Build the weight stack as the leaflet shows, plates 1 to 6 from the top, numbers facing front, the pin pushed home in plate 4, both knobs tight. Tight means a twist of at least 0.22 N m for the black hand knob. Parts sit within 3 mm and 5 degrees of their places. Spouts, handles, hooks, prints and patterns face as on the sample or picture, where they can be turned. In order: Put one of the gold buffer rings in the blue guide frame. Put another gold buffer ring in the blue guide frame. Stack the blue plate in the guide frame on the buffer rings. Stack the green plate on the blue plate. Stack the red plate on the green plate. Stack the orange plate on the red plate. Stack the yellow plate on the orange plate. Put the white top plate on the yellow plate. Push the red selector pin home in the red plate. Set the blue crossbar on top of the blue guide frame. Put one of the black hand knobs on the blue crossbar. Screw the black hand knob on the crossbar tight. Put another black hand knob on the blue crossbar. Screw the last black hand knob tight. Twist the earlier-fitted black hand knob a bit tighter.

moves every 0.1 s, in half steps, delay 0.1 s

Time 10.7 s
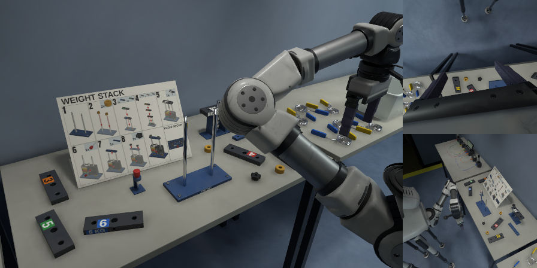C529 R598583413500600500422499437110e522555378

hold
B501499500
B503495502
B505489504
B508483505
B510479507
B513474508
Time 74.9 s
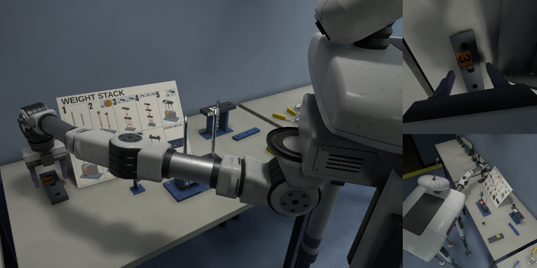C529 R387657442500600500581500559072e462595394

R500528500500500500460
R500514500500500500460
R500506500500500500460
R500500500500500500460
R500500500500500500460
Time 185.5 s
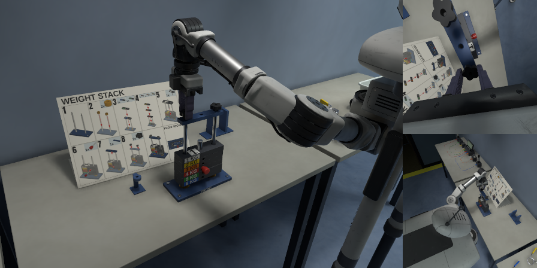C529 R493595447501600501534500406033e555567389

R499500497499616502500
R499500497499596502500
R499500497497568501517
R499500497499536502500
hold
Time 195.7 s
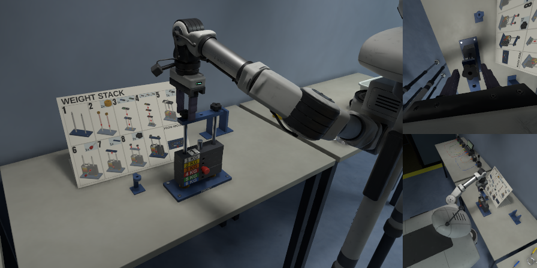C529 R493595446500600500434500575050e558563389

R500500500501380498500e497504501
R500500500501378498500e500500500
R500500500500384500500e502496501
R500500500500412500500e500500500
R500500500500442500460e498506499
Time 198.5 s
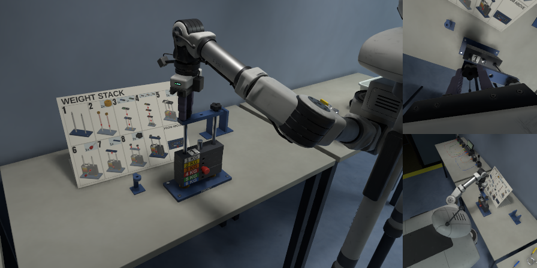C529 R493596446499600501547500588033e556567389

R501500498497622501500
R501500498497622501500e502496501
R501500498496620502500
R501500498496620502500e500500500
R501500498498622503500e504494498
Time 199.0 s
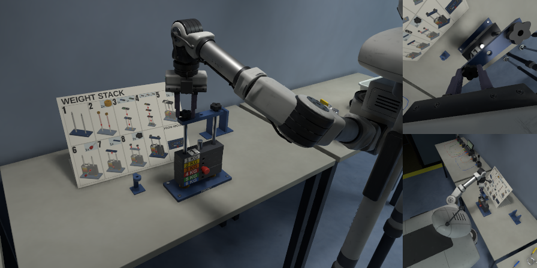C529 R493596446500600501600500497033e556567389

R501500498499622502500
R501500498499622502500e500502500
R501500498499622502500e506492499
R501500498498620503500
R501500498498620503500e497508498
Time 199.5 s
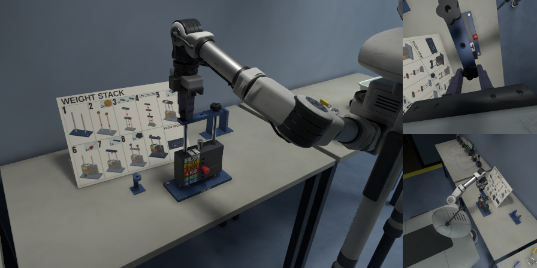C529 R493596447501600501541500409033e556567390

R501500498499616502500e504496498
R499500497499592502500
R499500497499562502517
R499500497499532502500
hold
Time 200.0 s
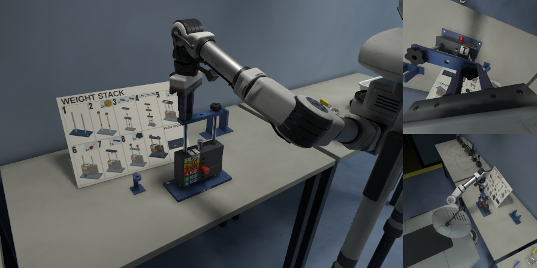C529 R493596446501600501455501411033e555568389

hold
R500500500500500500500
hold
R499500502500496500500
R500500500500482500500
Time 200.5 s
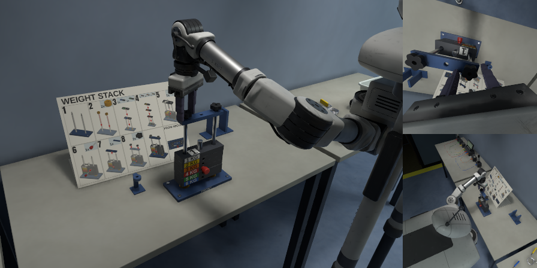C529 R493596446501600500451501413050e555568389

R500500500500462500500
R500500500500428500500e510480499
R500500500500396500500
R500500500500382500500
R498500499503378499500e506490499
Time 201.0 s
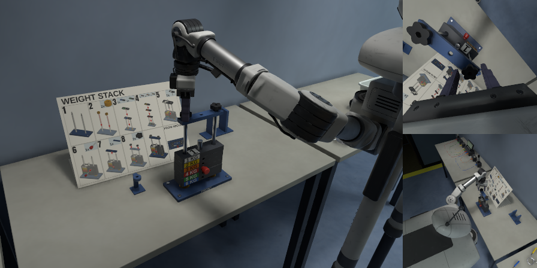C529 R493596446500600500510500400050e557565389

R498500499503378499500e504496498
R501500498502378501500e502500497
R503500499500380500500e501502498
R502500501501380498500e498504499
R499500502503378499500e500498500
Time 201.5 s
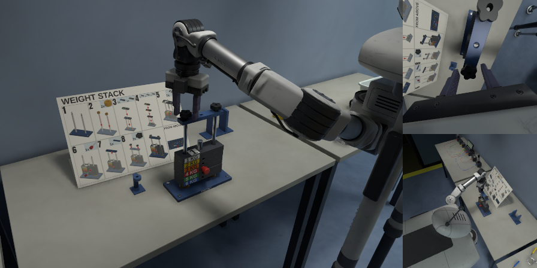C529 R493596446500600500597500475050e558563389

R500500500502378501500e501498498
R500500500500380500500e501502498
R500500500501380498500e497504501
R500500500503378499500e500500500
R500500500502378501500e503498499
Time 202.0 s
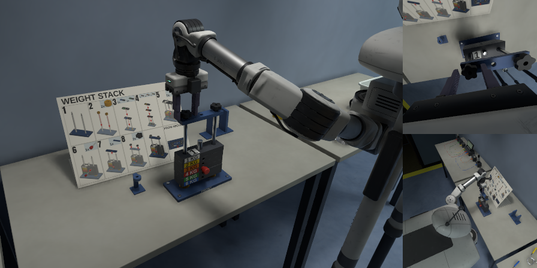C529 R493596446500600500574500567050e558563389

R500500500500378500500e499498502
R499500502500378500500e496502502
R499500502502380501500e497504501
R500500500502380501500e499502502
R500500500503378499500
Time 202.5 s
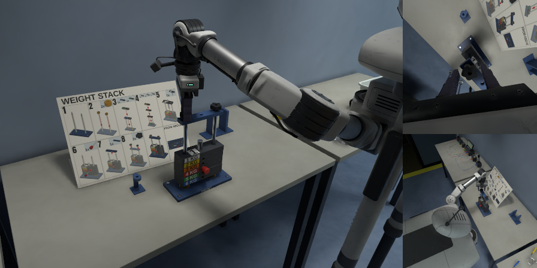C529 R493596446499600500473500596050e558563389

R498500499501378498500e500496504
R498500499501378498500e493506503
R499500502500380500500e497504501
R500500500500380500500e500498500
R501500498502384501500e500500500
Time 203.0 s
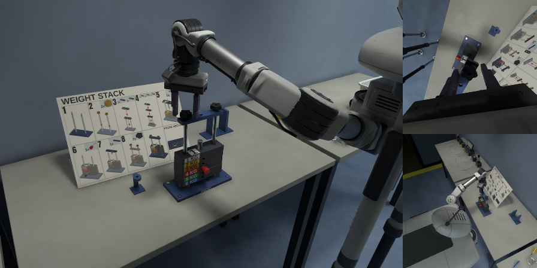C529 R493596446500600499402500518050e557563390

R499500497502410501500
R498500499501440498460e497504501
R500500500501466498460
R500500500500480500460
hold
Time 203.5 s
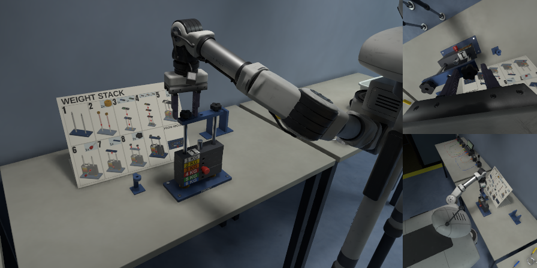C529 R493596446500600500409500458049e557563390

R500500500500498500460
hold
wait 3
R498500499500518500500
R498500499500542500500
R499500502500576500500
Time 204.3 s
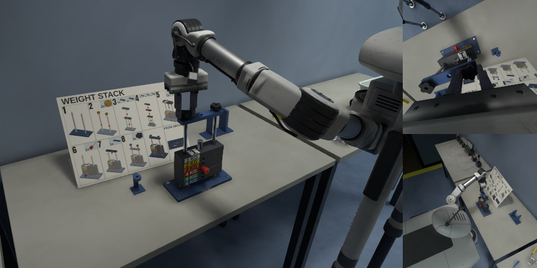C529 R493596446500600500408500460033e557563389

R499500502500604500500
R499500502499618502500
R499500502497620501500e499504502
R502500501497622501500
R502500501499622502500e505496496
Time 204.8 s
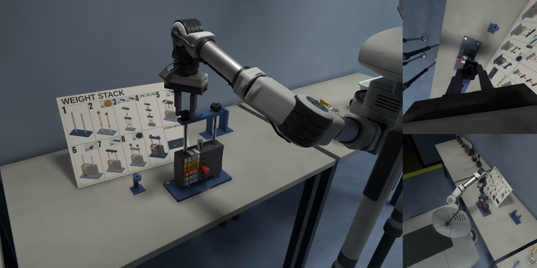C529 R493596446500600500412500547033e556567390

R502500501499622502500e505496496
R502502501499622502500
R503502499499622502500e502500497
R503502499498622499500
R504502498497622501500e500504496
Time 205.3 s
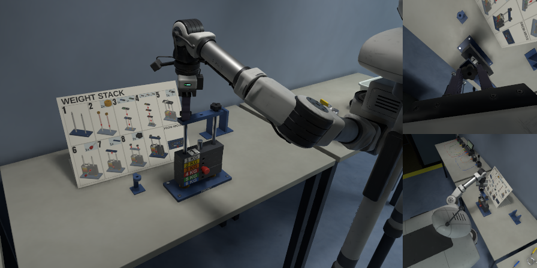C529 R493596447499600500503500600033e556567389

R504502498497622501500e505494496
R504502498497620501500
R504502498497620501500e499508497
R502500497497622501500e504496498
R502500497497622501500
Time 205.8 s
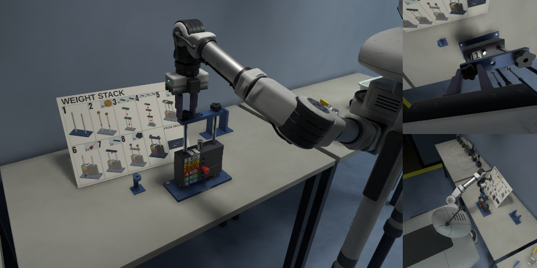C529 R493596447499600501590500543033e556568389

R502500497497622501500e497504501
R500500496497622501500e504492500
R500500496496622502500
R500500496498622503500e504496498
R500500496499622502500e503494499
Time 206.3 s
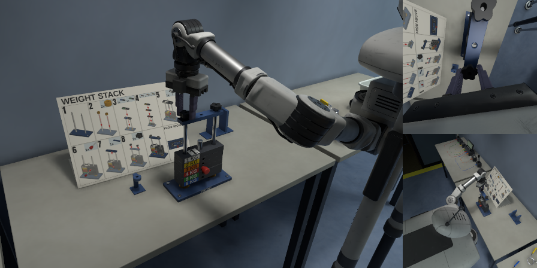C529 R493596446501600501578500438033e556567389

R499500497499618502500
R499500497497592501500
R499500497497562501500
R501500498500534500500
R500500496500514500500
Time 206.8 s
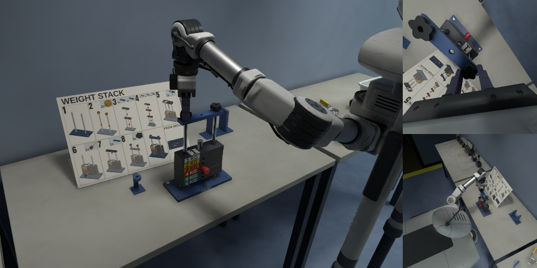C529 R493596446501600500503500400034e555568389

hold
hold
R500500496500502500519
hold
hold
hold
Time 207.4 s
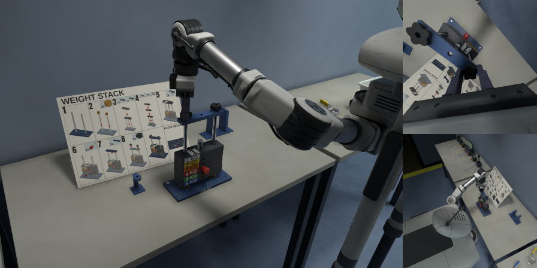C529 R493596446501600500497500400046e555569389

hold
hold
R501492503
R503478502500498500500
R512468507500492500500
